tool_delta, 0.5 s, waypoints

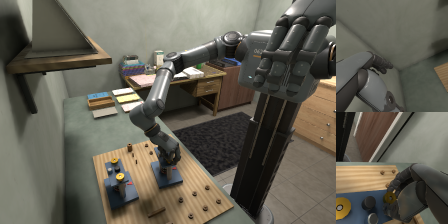R 9 530 567, 0 100 1, 93 0 -37, 21, tips 18 31 123, 26 69 125, 6 67 125, -13 41 60. L 193 88 297, 0 100 0, 76 0 65, 96, tips 17 13 122, 29 -106 123, 6 -107 125, -18 -107 121. Base. Camera 674, 1 48 88, 100 -1 0

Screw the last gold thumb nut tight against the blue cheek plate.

R502489499499499610486t500508498i499488498m500491497r500501497 L501498501500500500500 B500500501
